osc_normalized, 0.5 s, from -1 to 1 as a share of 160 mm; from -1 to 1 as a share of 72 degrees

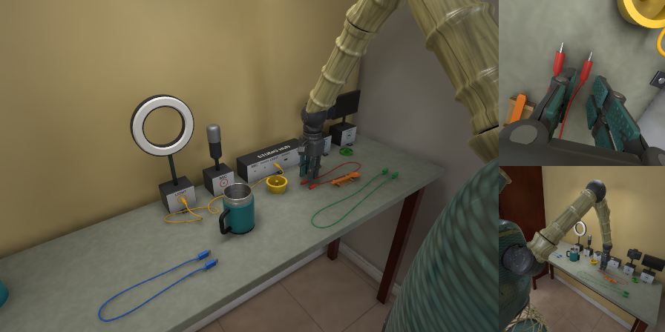R 659 -495 39, 0 0 -100, 99 -17 0, 26. Base. Camera 162 316 624, 61 -61 -51, -72 -69 -4

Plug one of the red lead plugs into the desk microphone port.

[0.000, -0.004, -0.112, 0.000, 0.000, 0.000, 0.54, 0.000, 0.000, 0.000]
